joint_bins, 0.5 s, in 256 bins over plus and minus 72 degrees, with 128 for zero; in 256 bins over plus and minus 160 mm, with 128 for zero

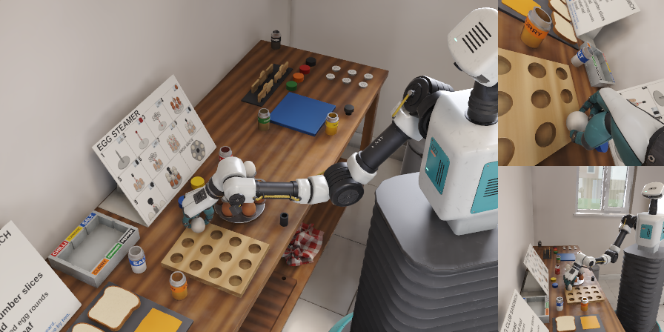R joints 31 6 75 0 -64 -11, 611 -303 43, 3 -21 -98, 99 11 0, 21, tips 15 21 124, 14 71 125, 7 43 68, -10 40 61, -21 39 55. Torso joints 325. Base. Camera 684 818 1268, -15 -73 -67, -98 21 -1

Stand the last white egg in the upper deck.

129 129 138 129 117 128 17 128 128 128 128 128 128 128 128 125 128 129 126 128 129 126 128 128 128 128
